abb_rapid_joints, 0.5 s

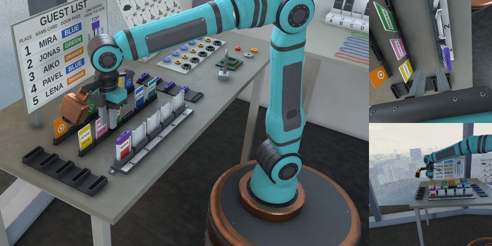R joints -44 4 100 0 76 -41, 514 436 917, -1 0 -100, -100 9 1, 24. Camera -102 1331 1666, 32 -76 -57, -91 -42 6
MoveAbsJ [-43.8,3.7,100.1,0.2,76.2,-41.3], vmax, fine, tool0;
g_MoveTo 24.3;

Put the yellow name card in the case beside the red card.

MoveAbsJ [-39.5,10.0,94.5,0.0,75.3,-45.5], vmax, fine, tool0;
